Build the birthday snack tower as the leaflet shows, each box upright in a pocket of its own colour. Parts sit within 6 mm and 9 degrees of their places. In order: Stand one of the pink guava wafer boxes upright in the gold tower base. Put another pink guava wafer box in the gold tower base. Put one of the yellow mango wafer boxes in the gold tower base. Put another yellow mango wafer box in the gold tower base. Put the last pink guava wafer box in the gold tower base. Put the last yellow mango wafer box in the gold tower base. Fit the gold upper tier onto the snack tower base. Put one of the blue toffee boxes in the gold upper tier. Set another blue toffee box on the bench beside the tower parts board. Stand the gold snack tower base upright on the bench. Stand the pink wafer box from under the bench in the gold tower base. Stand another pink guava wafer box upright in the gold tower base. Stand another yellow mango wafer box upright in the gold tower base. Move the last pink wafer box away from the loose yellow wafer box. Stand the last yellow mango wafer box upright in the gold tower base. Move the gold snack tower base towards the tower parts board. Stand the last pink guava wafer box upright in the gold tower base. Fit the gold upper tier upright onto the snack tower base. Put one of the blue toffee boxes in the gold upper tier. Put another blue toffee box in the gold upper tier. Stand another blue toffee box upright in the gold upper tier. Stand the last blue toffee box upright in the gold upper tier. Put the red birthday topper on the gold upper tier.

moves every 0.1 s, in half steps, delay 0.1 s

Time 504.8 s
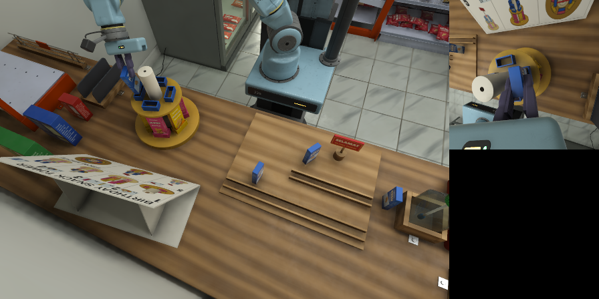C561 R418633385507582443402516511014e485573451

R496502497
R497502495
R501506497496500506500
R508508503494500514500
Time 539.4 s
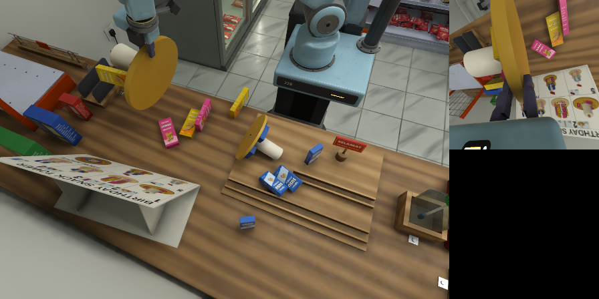C561 R440617389483598511586521452018e507551439

R489492514504478507500e505496511
R489492514504478507500e504496512
R489492514504478507500e504496512
R487492515504480507500e504496512
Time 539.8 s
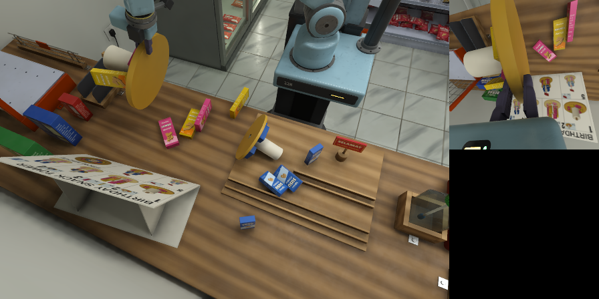C561 R437617392480598509592522468018e507551442

R488494517503478505500e504496512
R488494517501478506500e503496514
R488492517502478508500e504496516
R488492517502478508500e503496514
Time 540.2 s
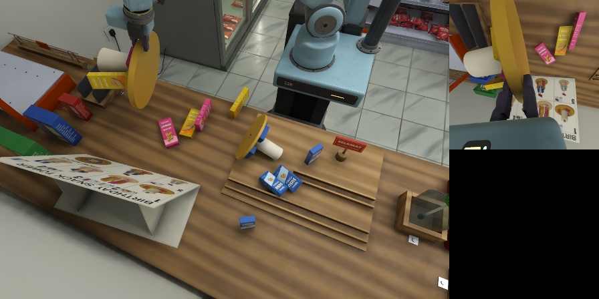C561 R434617396477597505596523484018e507551446

R487492515501478506500e503498514
R486494516499478507500e502498517
R487492518500480509500e502498517
R488492517500480509500e502498517
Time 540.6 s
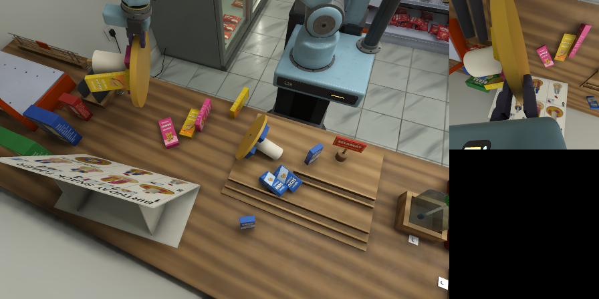C561 R431617399475597501597525501018e506552450

R488492517500478509500e502498517
R487494518498478510500e501500520
R485492519499480512500e501500520
R487492518499478512500e499500521
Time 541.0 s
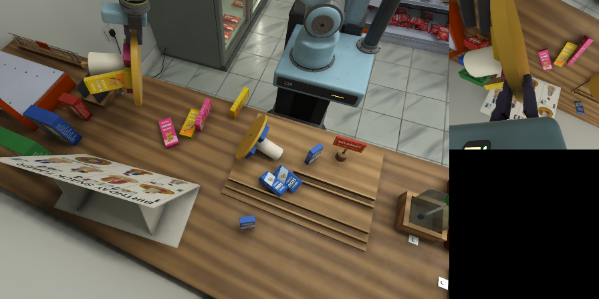C561 R428617403473596496595528517018e506553455

R487492518499478512500e500500522
R485494519496480511500e501502524
R483494520495480512500e499504525
R484494521495480513500e499504530
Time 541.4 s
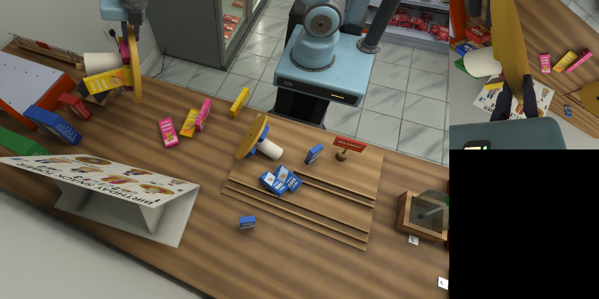C561 R425618407469595491589532533018e505554460

R485496523494480514500e500506531
R482500522494482514500e498508532
R478514527494486514500e493514535
R475530530492488515500e489518537
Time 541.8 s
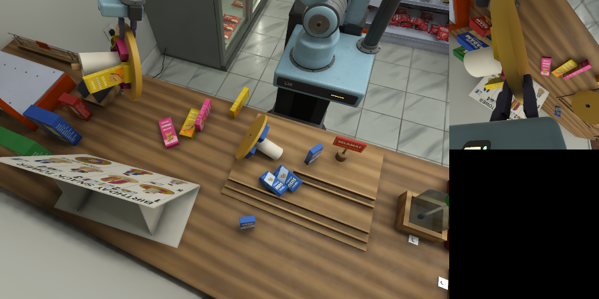C561 R421619411466592483581538545018e504556467

R478544531491494513500e487522533
R481548525493500513500e486520525
R489550514495500512500e487518518
R495548507494500510500e488516512
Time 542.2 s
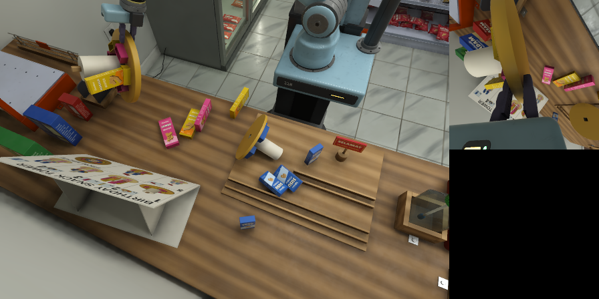C561 R416629417460589478576546547018e501561474

R499538503493500508500e490512507
R501524502e493506504
R503510501e496502502
R503502501e498500501
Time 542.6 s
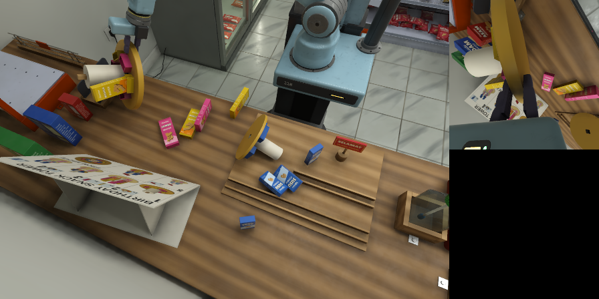C561 R415639418458588476574548546018e498564475

R502496499e500500500
R500494500e502498499
Re502498499
hold
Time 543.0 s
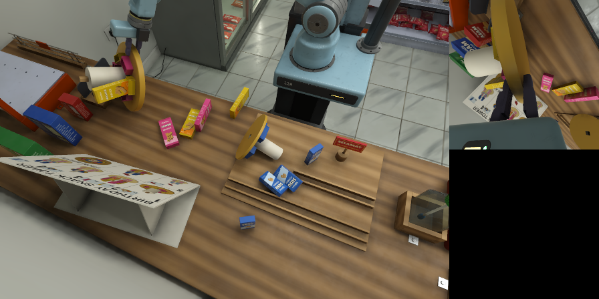C561 R415641418458588476574548546018e498565475

hold
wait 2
R499488503495498507500
hold
hold
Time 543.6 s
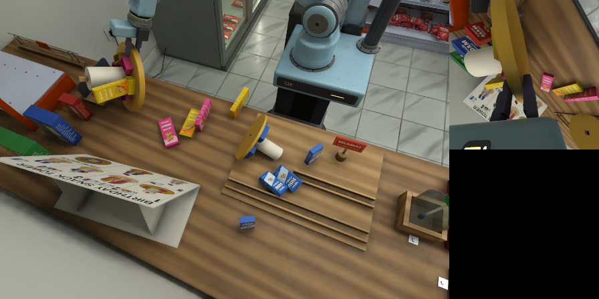C561 R415640418458587475574549547018e498565476

hold
hold
R503502501495500507500
R508512503493500508500
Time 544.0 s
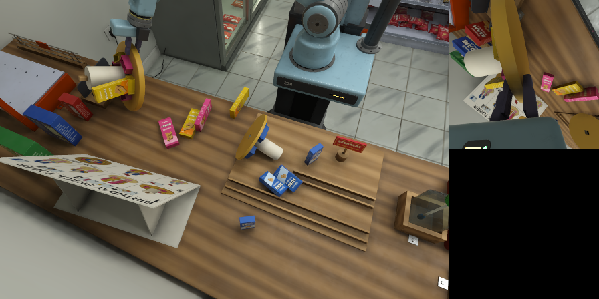C561 R415640418458587475574549547018e498565476

R517520507491500513500
R522520513489500519500
R528522515488500521500
R529524514487500522500
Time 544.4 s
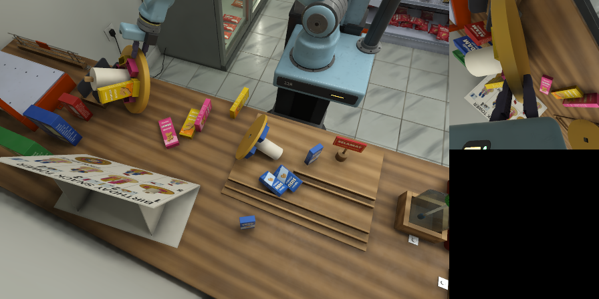C561 R419646420451582470569557544018e500563477

R525520510488500517500
R516516505490498512500
R513512507493498513500e508480440
R513514509492500515500e501490444
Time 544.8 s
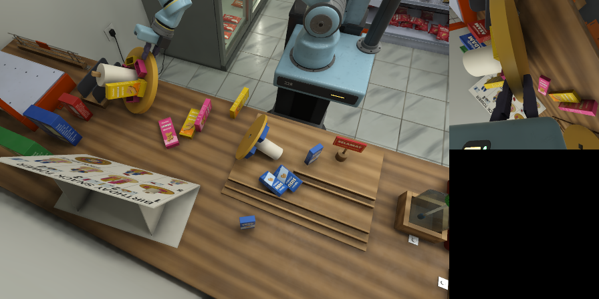C561 R424651422443574465563567539018e505554463

R517520512489500519500e496496442
R517522512487500520500e489504456
R518524513487500520500
R518526513487500520500
